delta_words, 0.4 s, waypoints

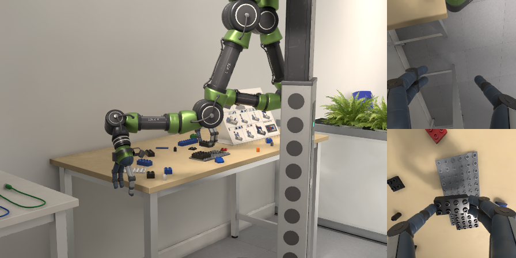R 59 462 2269, 1 100 0, 69 0 -73, 57, tips 0 -36 144, 12 38 146, -12 38 146. L -243 509 1676, 0 100 0, 53 0 -85, 88, tips 0 53 145, 12 -52 146, -12 -52 146. Base. Camera 1310, 0 17 98, 100 0 0

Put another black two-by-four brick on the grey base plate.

R right 30 down 26 near 8 tipnear 1 ccw 5 close 15t500530491i500473494m500473494 L right 0 open 1t500500499i500500500m500500500 B500500500
